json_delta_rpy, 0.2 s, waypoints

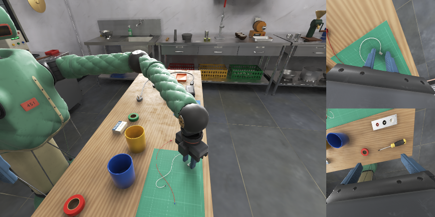R 597 -502 285, 0 0 -100, 0 -100 0, 110. L 904 -171 19, 0 0 -100, 72 -69 0, 28. Camera 884 -542 515, -15 81 -57, 99 16 -3

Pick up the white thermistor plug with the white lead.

{"right": {"position": {"x": -0.1, "y": -0.1, "z": 0.0}, "rotation": {"roll": 0.0, "pitch": -0.1, "yaw": 0.0}}, "left": {"position": {"x": -0.6, "y": 0.3, "z": -3.9}}}
